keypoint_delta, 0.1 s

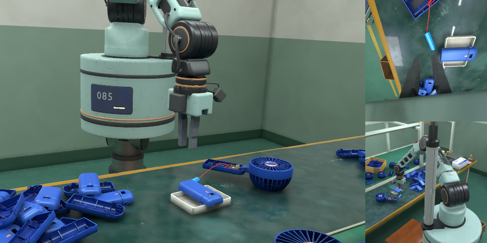R 22 248 804, 0 100 0, 70 0 -71, 19. Camera 1077, 1 22 97, 100 -5 0

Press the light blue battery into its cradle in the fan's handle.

R515536495497499493506499504
